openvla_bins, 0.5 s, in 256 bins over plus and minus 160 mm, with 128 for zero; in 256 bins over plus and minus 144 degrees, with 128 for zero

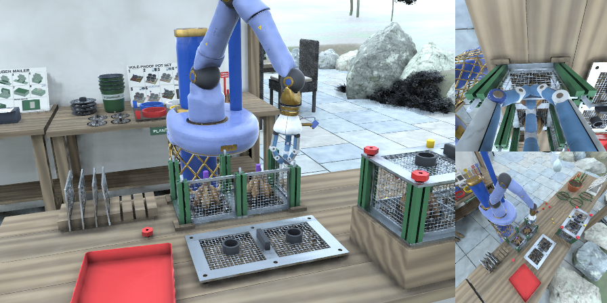R 182 26 1296, -5 95 31, -29 28 -91, 1, tips 0 -8 145, 6 1 145, -10 6 146. Base. Camera 584, -3 -94 -33

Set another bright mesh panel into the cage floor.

128 128 128 128 128 128 13 128 119 132 141 133 135 115 136 135 128 128 128
